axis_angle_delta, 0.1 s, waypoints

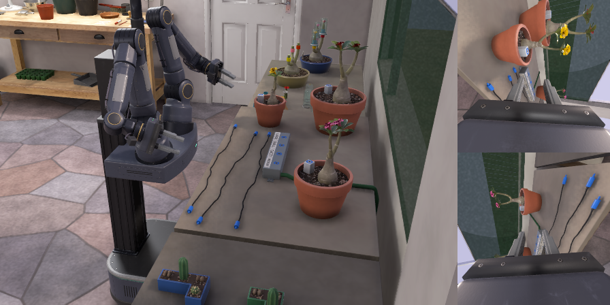R 269 -435 221, 92 16 -35, -31 -20 -93, 36. L 290 300 203, 90 -30 -31, 23 -26 94, 41. Base. Camera 749 -1790 933, -20 87 -46, 98 22 0

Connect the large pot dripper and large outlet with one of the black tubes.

right position: 0.0 -0.1 0.0; rotation: -0.92 -0.16 0.34 49.4
left position: 0.0 0.0 0.0; rotation: 0.91 -0.30 -0.30 49.5; gripper: 3.6
base: 0.0 0.0 0.0
